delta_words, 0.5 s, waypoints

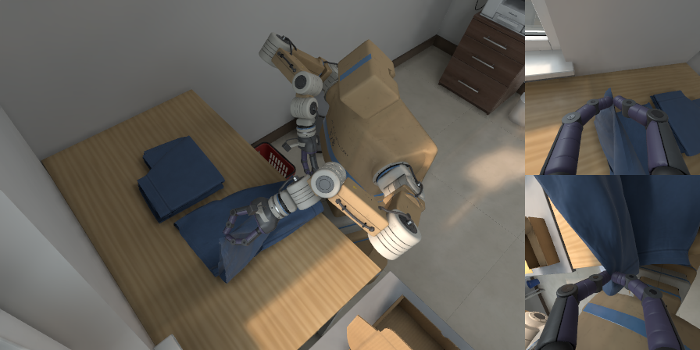R 204 987 737, 17 87 -46, -31 49 81, 0, tips 0 -9 143, 0 6 143. L -51 872 451, -78 59 -20, -38 -21 90, 0, tips 0 9 143, 0 -7 143. Base. Camera 1157, 4 80 60, 100 -4 0

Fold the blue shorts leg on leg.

R left 6 down 7 away 12t500527483i500466474 L left 22 down 27 away 18 tipaway 0t500473483i500537473 B500500500
